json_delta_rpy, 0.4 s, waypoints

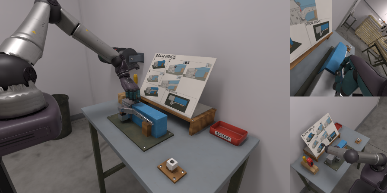R 500 54 116, 0 0 -100, 0 -100 0, 8, tips 18 31 106, 18 62 108, 6 45 64, -10 42 58, -22 41 53. Base. Camera 116 -547 416, 57 74 -35, 79 -61 -1

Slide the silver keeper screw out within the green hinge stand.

{"arm": {"position": {"x": -0.1, "y": 0.5, "z": -2.5}, "rotation": {"roll": 0.3, "pitch": 1.9, "yaw": 0.0}, "grip": 0.05, "thumb": {"thumb_x": 0.2, "thumb_y": 0.8, "thumb_z": -1.0}, "index": {"index_x": 0.8, "index_y": -4.5, "index_z": -2.0}, "middle": {"middle_x": 0.0, "middle_y": 0.2, "middle_z": 0.7}, "ring": {"ring_x": -0.1, "ring_y": 0.1, "ring_z": -0.3}, "little": {"little_x": 0.6, "little_y": -0.3, "little_z": 0.4}}, "base": {"forward": -0.3, "left": 0.2, "turn_left": 0.0}}
